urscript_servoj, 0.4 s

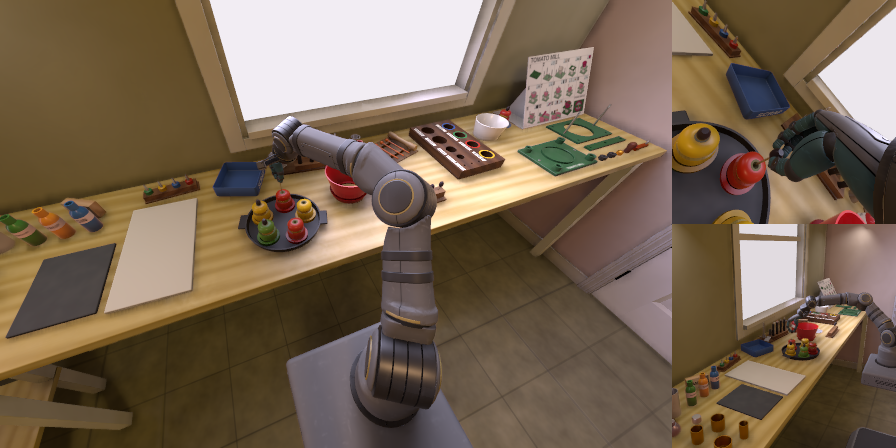R joints -148 -49 -116 72 -56 48 26, 640 72 129, 0 4 -100, 99 13 0, 9, tips 13 29 103, 20 52 105, 5 50 104. Torso joints 494. Base. Camera 13 130 613, 61 -24 -76, -36 -93 0
servoj([-2.5774, -0.8471, -2.0243, 1.2647, -0.9827, 0.8452, 0.4620])
rq_move(227)
set_thumb([0.013, 0.029, 0.103])
set_index([0.020, 0.052, 0.105])
set_middle([0.005, 0.050, 0.104])
set_torso([0.494])
set_base([0.000, 0.000, 0.0000])

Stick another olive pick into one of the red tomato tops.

servoj([-2.5726, -0.8494, -2.0295, 1.2801, -0.9882, 0.8307, 0.4701])
rq_move(237)
set_thumb([0.013, 0.030, 0.103])
set_index([0.020, 0.051, 0.105])
set_middle([0.005, 0.048, 0.104])
